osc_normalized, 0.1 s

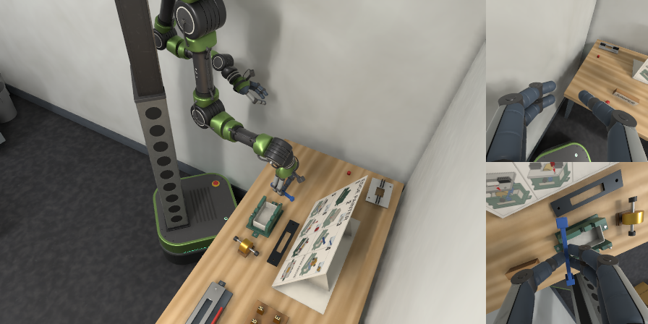R 297 -505 152, -10 -8 -99, -89 -45 12, 0, tips 0 -9 144, 12 7 146, -12 8 146. L 357 -59 238, 77 -27 -57, -33 -94 0, 34, tips 0 26 145, 12 -25 147, -12 -25 147. Base. Camera -84 -1281 1229, 19 65 -74, 96 -27 1

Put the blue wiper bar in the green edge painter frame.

[-0.122, -0.051, -0.027, -0.017, -0.005, 0.106, 1.00, 0.000, 0.000, 0.000, 0.000, 0.000, 0.000, 0.000, 0.000, 0.000, 0.000, 0.000, 0.000, 0.000, 0.000, 0.000, 0.46, 0.000, 0.000, 0.000, 0.000, 0.000, 0.000, 0.000, 0.000, 0.000, 0.000, 0.000, 0.000]
